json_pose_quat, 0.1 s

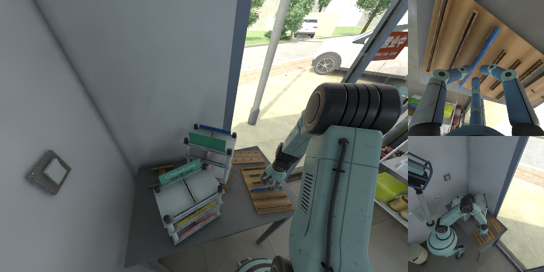R 314 -274 69, 0 0 -100, 98 -21 0, 19, tips 0 -18 146, 15 8 146, -16 9 146. Base. Camera 52 183 747, 72 -24 -65, -31 -95 0
{"arm": {"position": [0.314, -0.274, 0.069], "rotation": [0.000, 0.777, 0.629, -0.001], "gripper": 0.019, "thumb": [0.000, -0.018, 0.146], "index": [0.015, 0.008, 0.146], "middle": [-0.016, 0.009, 0.146]}, "base": [0.000, 0.000, 0.000]}

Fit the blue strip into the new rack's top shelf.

{"arm": {"position": [0.314, -0.274, 0.064], "rotation": [0.001, 0.777, 0.630, -0.002], "index": [0.015, 0.009, 0.146], "middle": [-0.015, 0.009, 0.146]}}
